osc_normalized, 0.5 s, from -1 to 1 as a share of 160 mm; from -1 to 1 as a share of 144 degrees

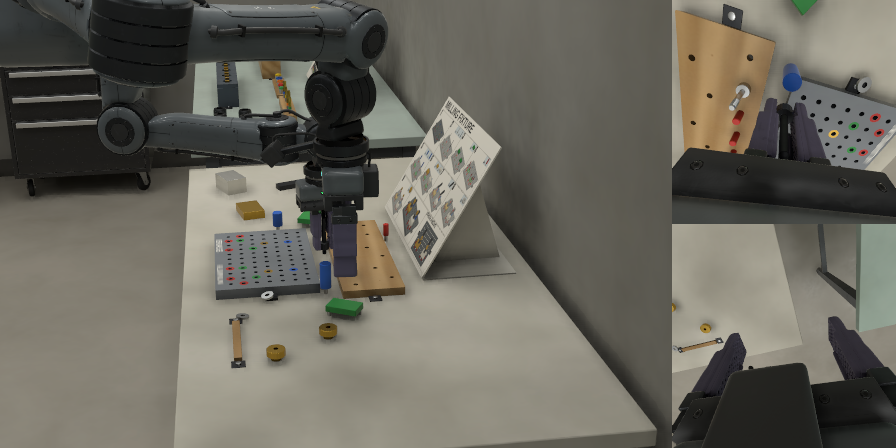R 401 -355 307, 0 0 -100, 0 -100 0, 94. L 390 206 97, 0 0 -100, -98 -18 0, 18. Base. Camera 349 -1533 793, 3 93 -35, 100 -4 -2

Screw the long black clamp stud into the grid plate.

[0.000, 0.000, 0.000, 0.000, 0.000, 0.000, -1.00, -0.450, 0.184, -0.126, 0.000, 0.000, 0.311, 0.99, 0.000, 0.000, 0.000]
